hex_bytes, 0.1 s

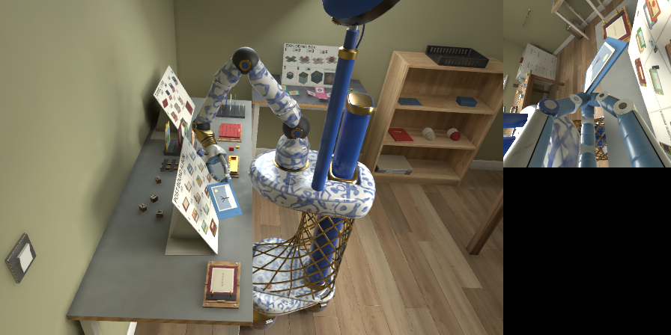R -41 857 1091, 46 50 -73, -35 86 37, 0, tips 0 -7 146, 6 5 146, -5 5 147. Base. Camera 1060, 4 59 81, 100 -7 0

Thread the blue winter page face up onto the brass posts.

84D7E092F872888849D7D800800800800800800800800800800800800
